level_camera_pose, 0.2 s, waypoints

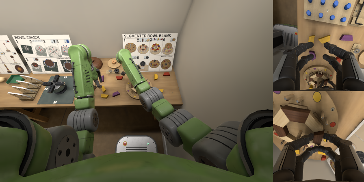R 22 651 486, 39 92 5, -21 4 98, 19, tips 19 -18 146, 18 17 146, -18 7 142, -18 -6 142. L -263 575 383, 0 100 0, -15 0 99, 26, tips 18 21 146, 18 -21 147, -18 -21 146, -18 20 146. Base. Head 0 60. Camera 710, 0 87 49, 100 0 0
R505663371539592505479504598019t500500500i500500500m500500500r500500500 L434644346500600500485500599026t500500500i500500500m500500500r500500500 B500500500 E500500

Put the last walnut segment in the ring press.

R505664371539592505479504598004t500513495i500482493m500494497r500506497 Li500499500
